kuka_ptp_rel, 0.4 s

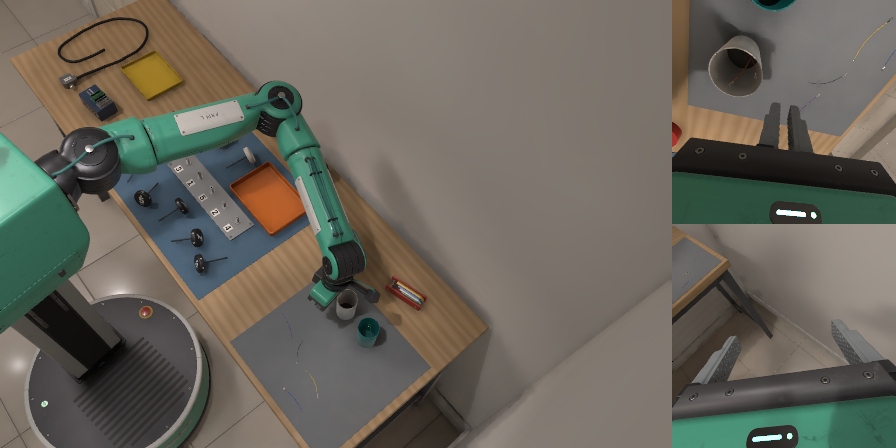R joints 0 39 10 125 -113 73 -17, 528 -314 206, 60 53 -60, 63 -78 -5, 110. L joints 68 71 -84 98 92 -77 -153, 520 439 103, -10 -17 -98, 4 -99 17, 10. Torso joints 714. Camera 840 29 1389, -30 40 -87, 76 65 4

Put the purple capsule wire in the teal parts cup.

R: PTP_REL {A1 0.04, A2 0.00, A3 -0.03, A4 -0.05, A5 0.00, A6 0.00, A7 -0.01}
L: PTP_REL {A1 -2.92, A2 3.27, A3 -0.91, A4 12.14, A5 -11.52, A6 9.52, A7 -1.21}
